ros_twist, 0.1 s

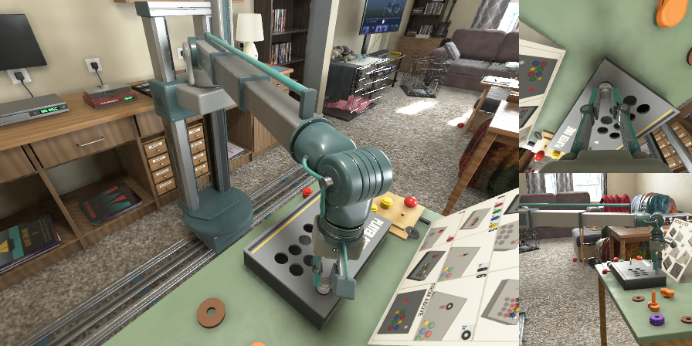R 907 -393 96, 0 0 -100, -80 -59 0, 18. Base. Camera 1004 -672 513, -57 60 -57, 72 69 1

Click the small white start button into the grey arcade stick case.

twist: {linear: {x: -0.002, y: 0.001, z: -0.063}, angular: {x: 0.00, y: 0.00, z: 0.00}}
gripper: {position: 0.008}
cmd_vel: {linear: {x: 0.000, y: 0.000}, angular: {z: 0.00}}
